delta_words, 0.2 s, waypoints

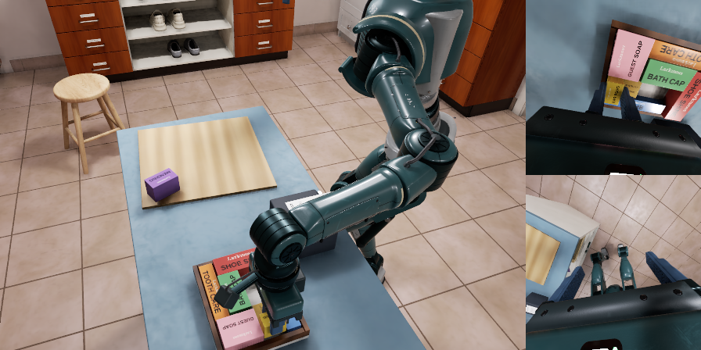R 103 395 1309, 0 100 0, 47 0 88, 110. L 26 637 373, -1 100 0, -35 0 94, 25. Base. Camera 1560, 1 65 76, 100 -1 0

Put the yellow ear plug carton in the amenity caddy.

L down 12 close 8 B500500500
